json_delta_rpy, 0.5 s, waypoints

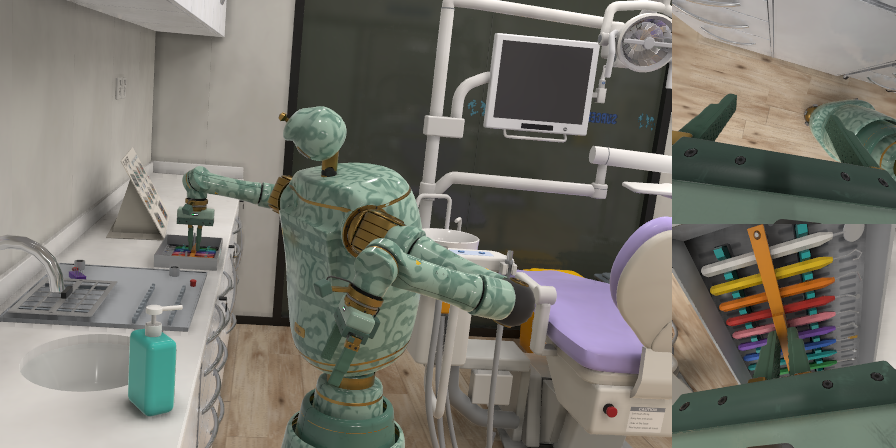R 243 -622 41, 0 0 -100, 93 -38 0, 11. L 304 444 82, 32 -12 -94, -34 -94 0, 110. Base. Camera 924 1567 600, -46 -86 -19, -89 46 9

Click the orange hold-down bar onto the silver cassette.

{"right": {"position": {"x": 0.3, "y": 0.3, "z": 2.0}, "rotation": {"roll": 0.2, "pitch": 0.5, "yaw": 0.0}, "grip": 0.23}, "left": {"position": {"x": -0.8, "y": 0.0, "z": 0.4}, "rotation": {"roll": 0.1, "pitch": 0.0, "yaw": -0.6}}, "base": {"forward": -0.1, "left": 0.0, "turn_left": 0.0}}
